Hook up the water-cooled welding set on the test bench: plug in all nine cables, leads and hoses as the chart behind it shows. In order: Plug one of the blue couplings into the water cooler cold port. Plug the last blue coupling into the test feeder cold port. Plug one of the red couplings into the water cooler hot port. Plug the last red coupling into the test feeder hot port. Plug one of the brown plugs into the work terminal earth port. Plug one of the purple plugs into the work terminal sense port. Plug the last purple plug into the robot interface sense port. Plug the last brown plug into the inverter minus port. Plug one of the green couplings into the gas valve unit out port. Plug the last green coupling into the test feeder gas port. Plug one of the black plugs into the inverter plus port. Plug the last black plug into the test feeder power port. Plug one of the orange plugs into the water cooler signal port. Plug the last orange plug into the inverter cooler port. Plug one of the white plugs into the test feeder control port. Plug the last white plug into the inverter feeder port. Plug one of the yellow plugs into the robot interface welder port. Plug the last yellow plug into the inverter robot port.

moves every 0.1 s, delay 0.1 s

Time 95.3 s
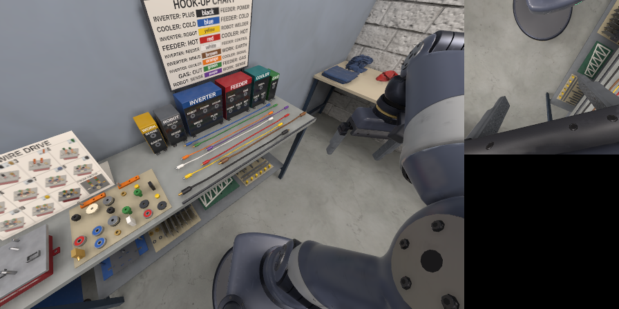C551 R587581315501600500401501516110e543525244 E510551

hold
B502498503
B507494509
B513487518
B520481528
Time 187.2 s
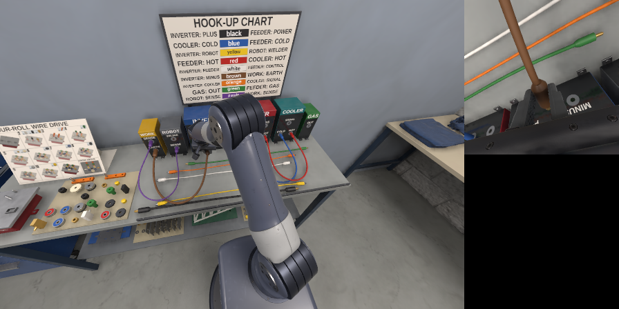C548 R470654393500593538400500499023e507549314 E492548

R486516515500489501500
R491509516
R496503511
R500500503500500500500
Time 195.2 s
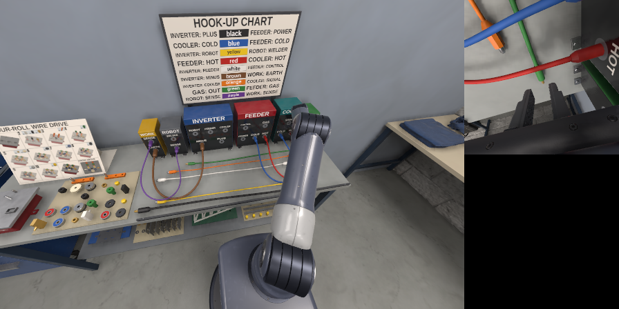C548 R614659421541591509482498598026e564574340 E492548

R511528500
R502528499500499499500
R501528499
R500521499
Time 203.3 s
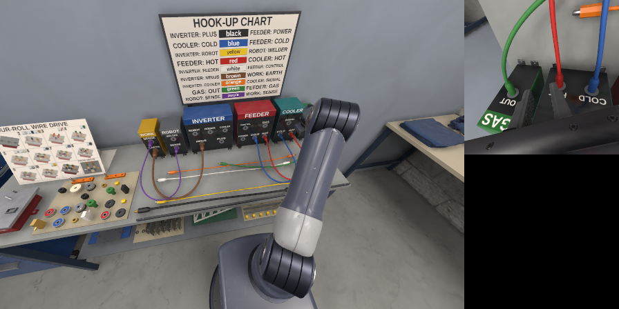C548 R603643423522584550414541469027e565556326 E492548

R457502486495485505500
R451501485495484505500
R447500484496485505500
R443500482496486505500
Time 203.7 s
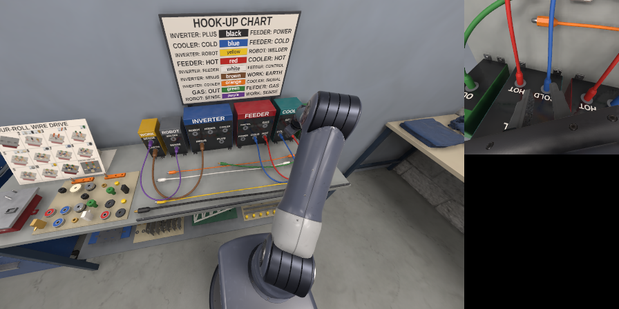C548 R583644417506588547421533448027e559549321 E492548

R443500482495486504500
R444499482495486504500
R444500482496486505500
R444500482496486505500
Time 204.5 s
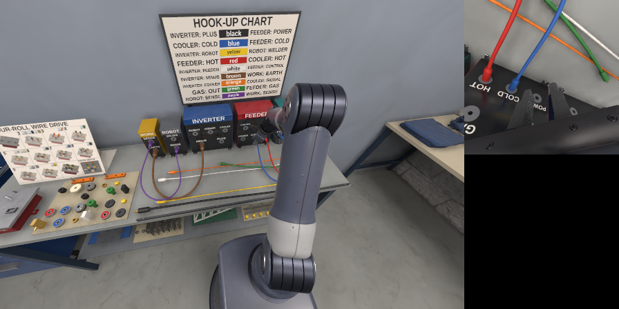C548 R534644401478592532447516417027e544542314 E492548

R452501484495485505500
R458503485495485505500
R460511485496486505500
R460522485497488504500
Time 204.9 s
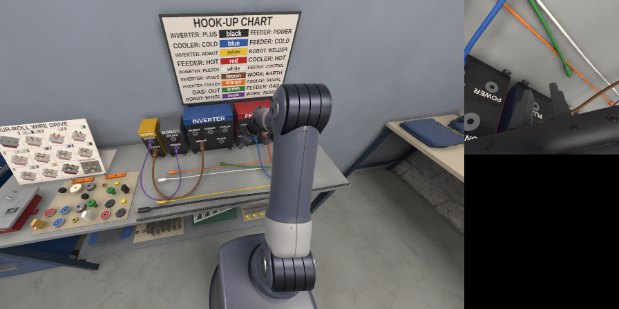C548 R514646395466592519467507406027e538542315 E492548

R463534485497489503500
R470543487496488504500
R480537490497490504500
R492517496
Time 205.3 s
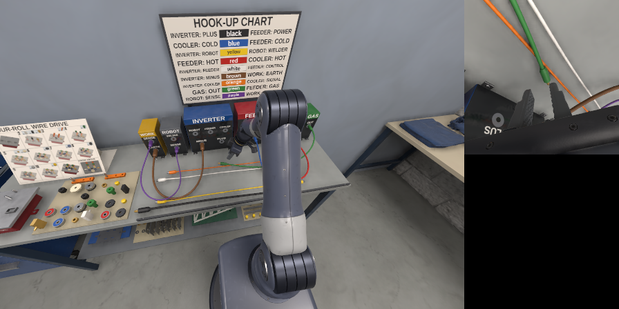C548 R499662389459591507483500401027e532549323 E492548

hold
R501498499
hold
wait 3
R502499500
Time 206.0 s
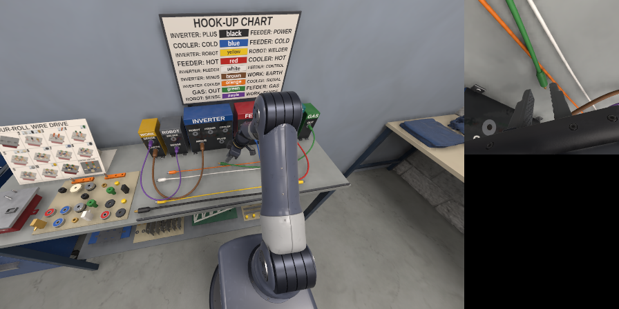C548 R498664388458591507485500401027e531551326 E492548

hold
hold
hold
R492508500500501500496
R485516502500502500500
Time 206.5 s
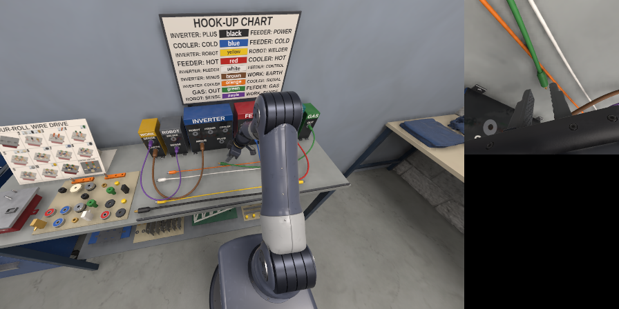C548 R498664389458591507485500401027e531551326 E492548

R487520501
R495519500500501500500
R499515499
R500510501
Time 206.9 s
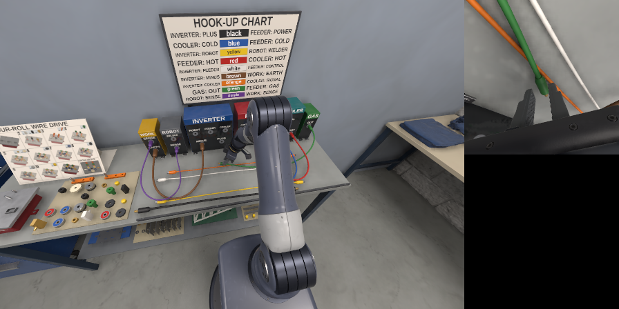C548 R494673389458591507483500401023e528556330 E492548

R502505507
R503501513
R503502509
R502505502
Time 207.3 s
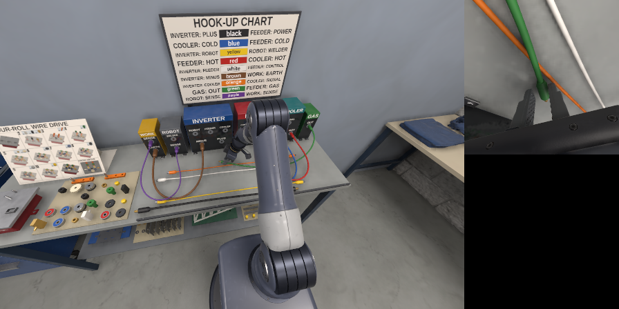C548 R494675393458591507483500401023e528559333 E492548

hold
hold
R500501499500500500477
hold
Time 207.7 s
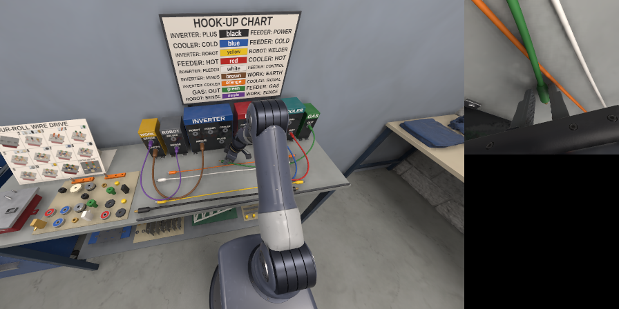C548 R494676393458591507483500401022e528560334 E492548

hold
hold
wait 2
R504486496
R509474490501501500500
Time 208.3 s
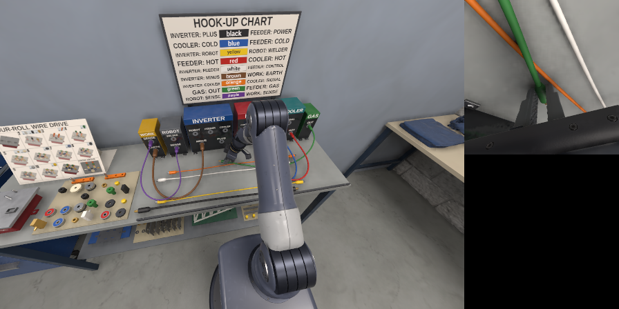C548 R494676393458591507483499401016e528560334 E492548

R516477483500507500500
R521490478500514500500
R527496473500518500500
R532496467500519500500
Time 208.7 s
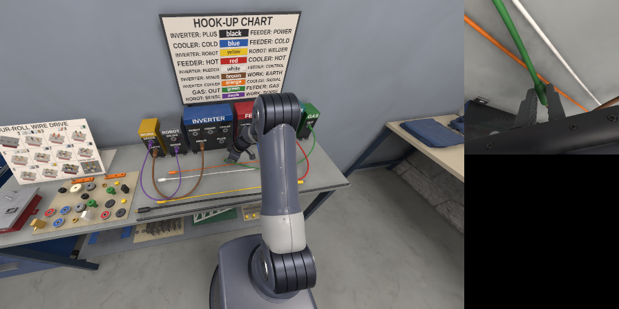C548 R500668387459590512473500404017e531551326 E492548

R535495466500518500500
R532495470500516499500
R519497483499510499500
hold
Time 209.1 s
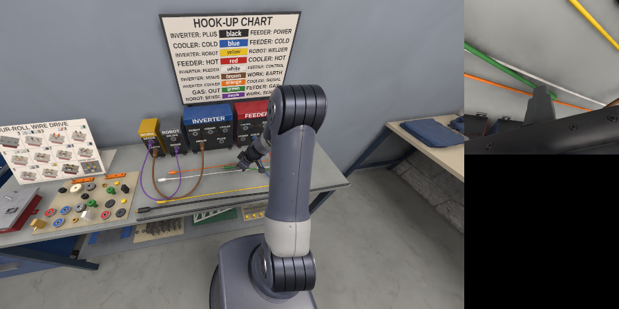C548 R514667374464590523448501415000e537542316 E492548

hold
R495498504500492500510
R489497509500485500513
R486497511500482500500
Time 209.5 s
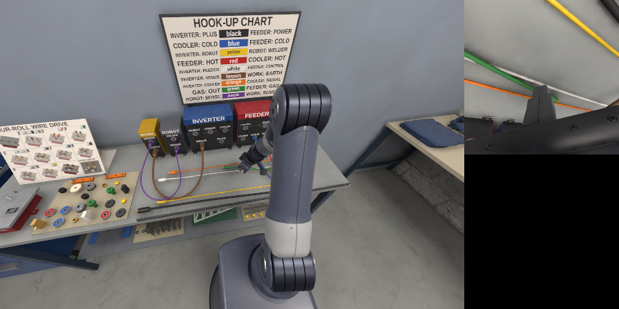C548 R515666373464591522449500414004e538542316 E492548

R486497511500482500507
R487496511500482501500
R487497511500481501507
R487497511500481500500
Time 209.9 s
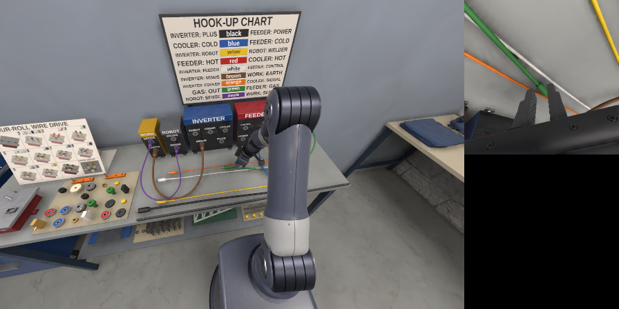C548 R509665378459591511474500403020e536546320 E492548

R488497510500483500500
R493497506500490500500
hold
hold
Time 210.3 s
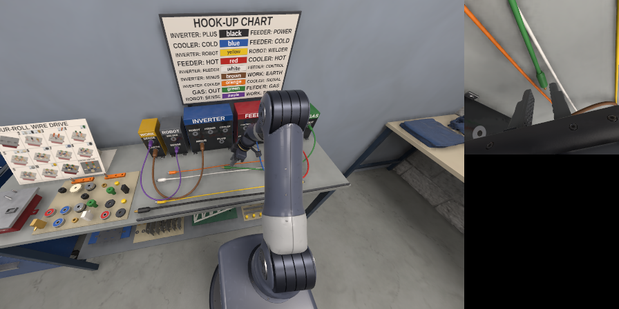C548 R504664382458591501497499400027e534550324 E492548

hold
R492510500501502501497
R485521500501504501500
R488524500500503500500
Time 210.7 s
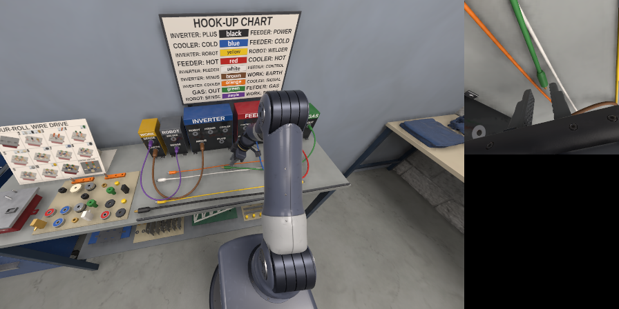C548 R502666383458591502496500400026e533550325 E492548

R495521500
R499517500
R500511499
R501505499
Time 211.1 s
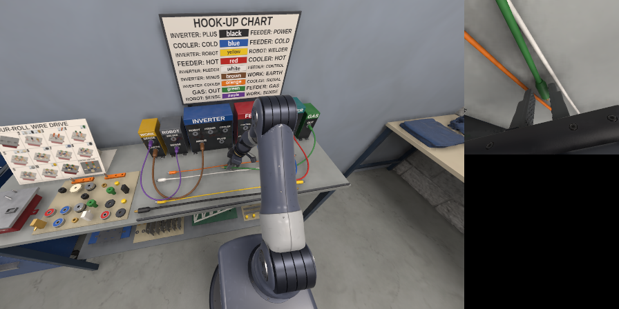C548 R499675383458591502493500400024e531556330 E492548

hold
hold
R501500499500500500476
hold
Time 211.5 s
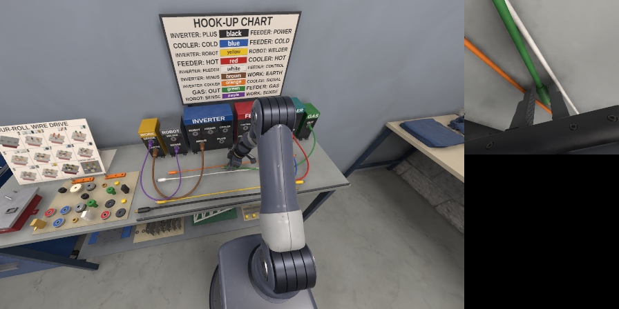C548 R499677383458591503494500400024e531556331 E492548

hold
R500499499
hold
hold
hold
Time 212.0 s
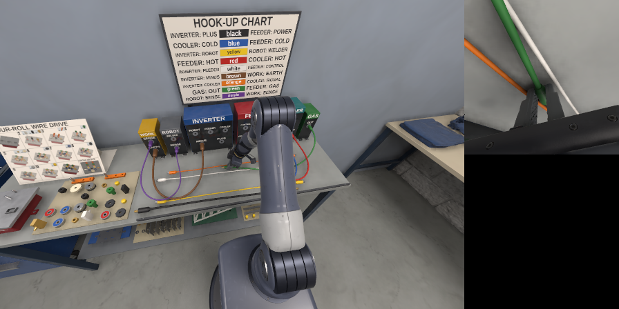C548 R499677383458591503494500400015e531556331 E492548

R505485496
R510473493500501500500
R515477490500507500500
R518489487500514500500
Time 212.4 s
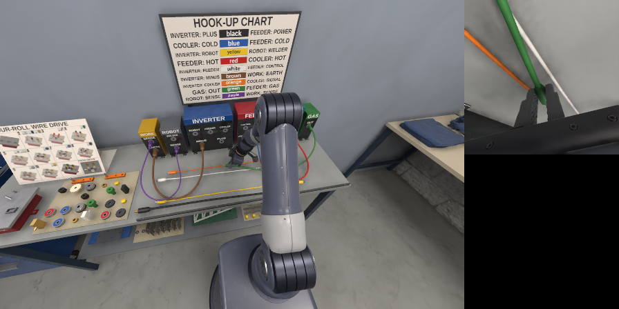C548 R502670381458591504492500400015e532552327 E492548

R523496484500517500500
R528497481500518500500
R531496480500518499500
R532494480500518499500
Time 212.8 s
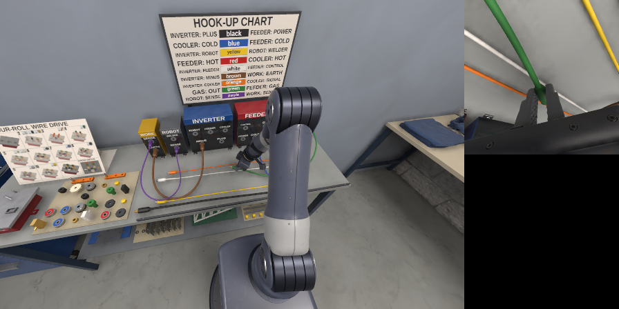C548 R512668374460590514466500406015e537546320 E492548

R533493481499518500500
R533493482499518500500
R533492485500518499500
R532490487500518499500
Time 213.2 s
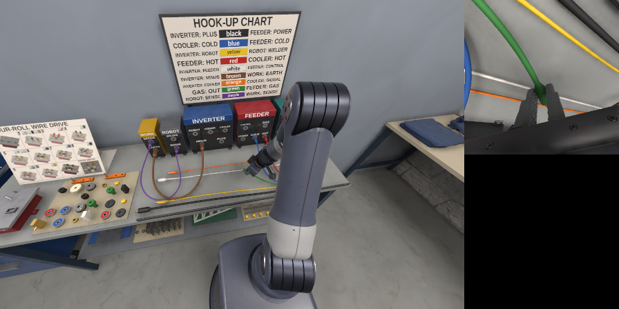C548 R526665366465590524442500419018e543540312 E492548

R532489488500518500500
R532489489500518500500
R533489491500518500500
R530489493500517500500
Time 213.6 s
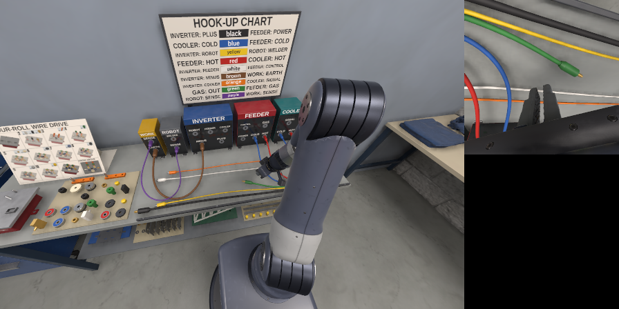C548 R540661362473590533422500437004e547535303 E492548

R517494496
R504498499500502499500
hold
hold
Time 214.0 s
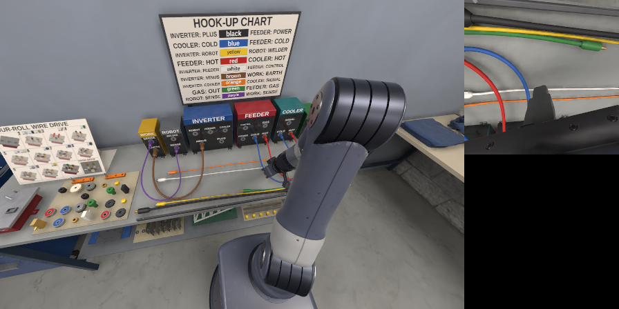C548 R546658360477590536415500447000e549533298 E492548

hold
R496501496500493500510
R492502493500485500508
R490503492500482500500
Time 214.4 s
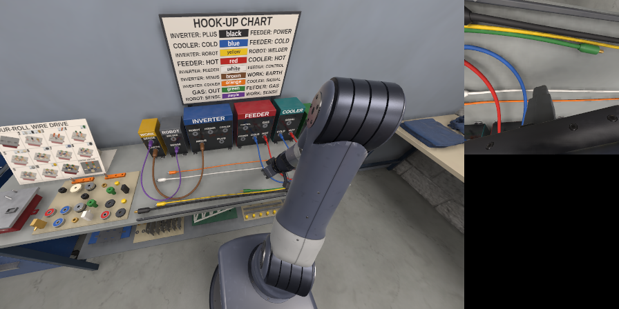C548 R545659359475590534419500441000e549533298 E492548

R490503492500482500510
R490503492500483500500
R490503491500483500504
R490503491500482500500
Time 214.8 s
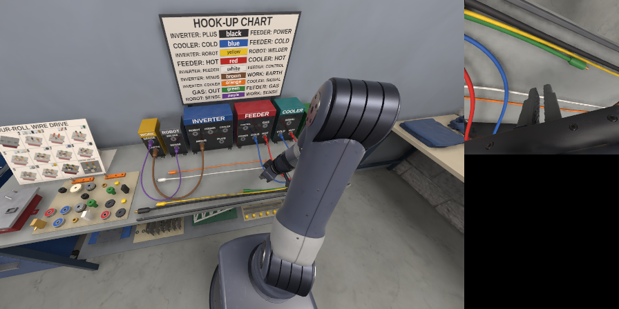C548 R541660356467591527438500422013e549534300 E492548

R490503491500482500504
R490503491500482501500
R491503491500482501503
R491503492500483500500
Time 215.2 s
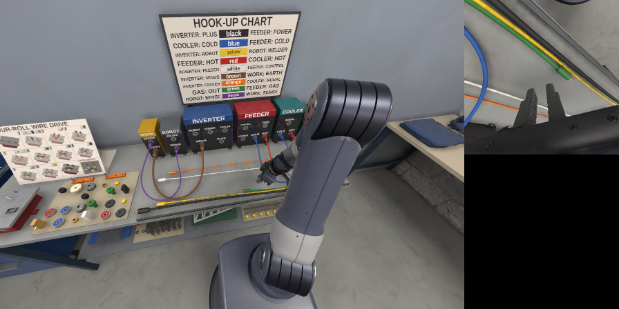C548 R536662352461590517461500408020e549535302 E492548

R491503492500483500503
R491503491500483500500
R491503490499482500504
R491502491500483500500
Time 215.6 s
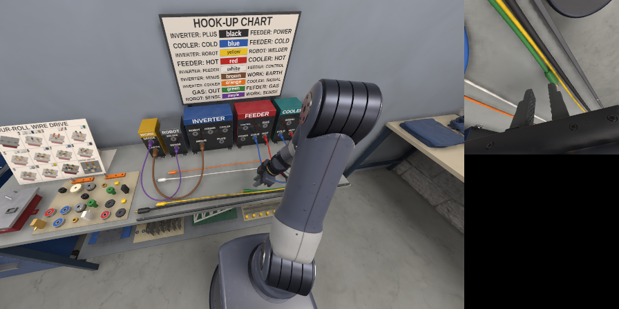C548 R532663348458591506487500401027e549536305 E492548

R492502492500484500500
R496502495500490500500
R499501498
hold
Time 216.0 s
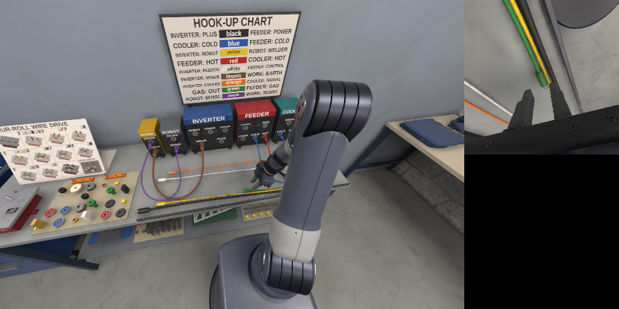C548 R530664346458591498506500400027e547537307 E492548

hold
R492506499500499497497
R485514499500499495500
R488518500500499496500
R495518500
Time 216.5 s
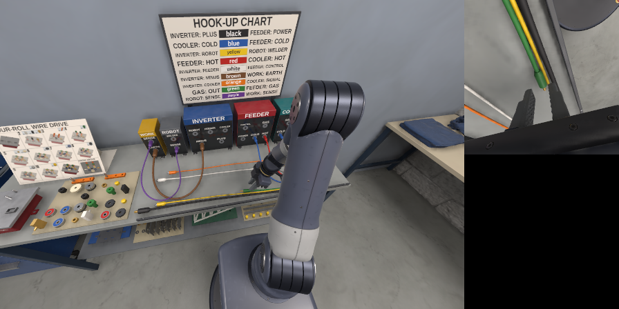C548 R526667346461592497507500400024e545538309 E492548

R499515500
R500510501
R500505510
R500501518
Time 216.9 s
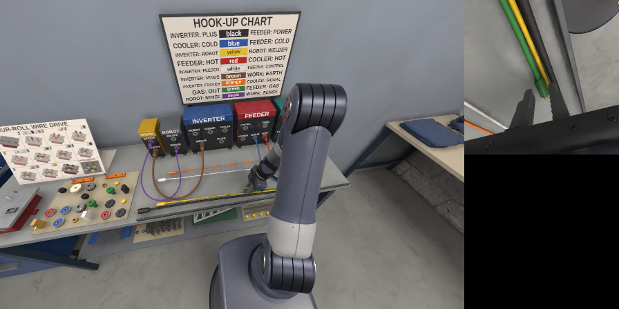C548 R525674346463593497507500400024e544542315 E492548

R500501512
R500503501
R500505497
R500507498
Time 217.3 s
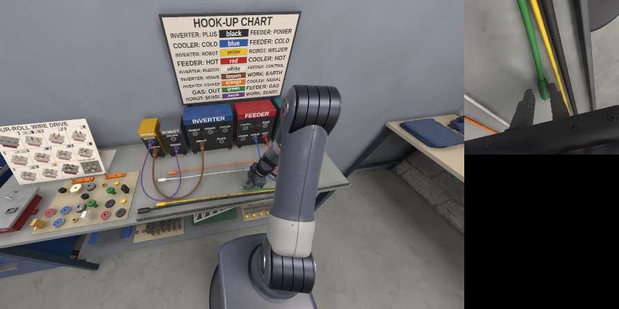C548 R525675351463593497507500400024e544544318 E492548

hold
hold
hold
R501500500500500500476
